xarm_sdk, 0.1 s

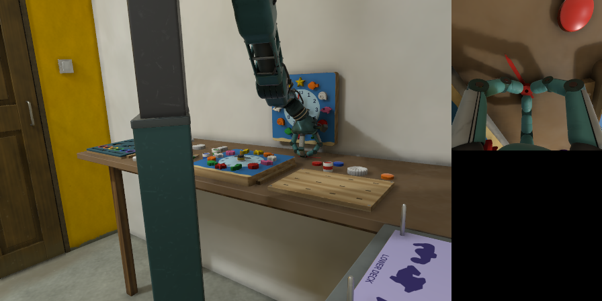R 368 449 2, 0 0 -100, -100 3 0, 17, tips 0 -16 136, 14 8 137, -15 9 136. Base. Camera -71 -733 325, 11 97 -22, 99 -13 -6
arm.set_servo_cartesian([368.1, 449.4, 2.2, -180.0, -0.1, -91.8])
arm.set_gripper_position(95)
arm.move_thumb(0.0, -16.0, 136.2)
arm.move_index(13.9, 8.0, 136.5)
arm.move_middle(-15.3, 8.8, 136.3)
base.move(0.0, 0.0, 0.0)

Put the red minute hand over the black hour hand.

arm.set_servo_cartesian([368.2, 449.4, 1.7, -180.0, -0.2, -91.8])
arm.set_gripper_position(7)
arm.move_thumb(0.0, -13.0, 134.2)
arm.move_index(9.3, 5.2, 133.3)
arm.move_middle(-11.5, 6.9, 133.1)
base.move(0.1, 0.0, 0.0)
